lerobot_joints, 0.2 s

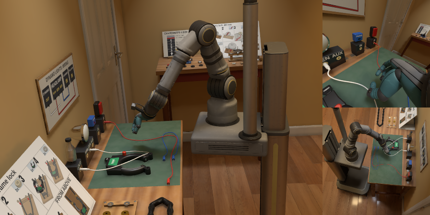R joints -60 16 -22 130 116 -36 -7, 428 158 93, 43 29 -86, 40 -91 -11, 11, tips 14 23 91, 15 56 92, 5 36 62. Torso joints 579. Base. Camera -68 1509 738, 24 -90 -35, -97 -23 -8
{"j1.pos": -60.4, "j2.pos": 15.9, "j3.pos": -21.6, "j4.pos": 130.3, "j5.pos": 115.6, "j6.pos": -36.4, "j7.pos": -7.2, "grip.pos": 13, "thumb_x.pos": 14.4, "thumb_y.pos": 23.0, "thumb_z.pos": 90.6, "index_x.pos": 14.8, "index_y.pos": 56.0, "index_z.pos": 91.7, "middle_x.pos": 4.9, "middle_y.pos": 36.1, "middle_z.pos": 61.9, "t1.pos": 579.1, "forward.pos": 0.0, "left.pos": 0.0, "turn_left.pos": 0.0}

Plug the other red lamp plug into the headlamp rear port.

{"j1.pos": -64.6, "j2.pos": 13.2, "j3.pos": -19.9, "j4.pos": 134.9, "j5.pos": 106.2, "j6.pos": -34.2, "j7.pos": -3.1, "grip.pos": 13, "thumb_x.pos": 14.4, "thumb_y.pos": 22.7, "thumb_z.pos": 90.6, "index_x.pos": 14.2, "index_y.pos": 56.2, "index_z.pos": 91.5, "middle_x.pos": 4.9, "middle_y.pos": 36.2, "middle_z.pos": 62.1, "t1.pos": 579.1, "forward.pos": 0.0, "left.pos": -0.1, "turn_left.pos": 0.0}
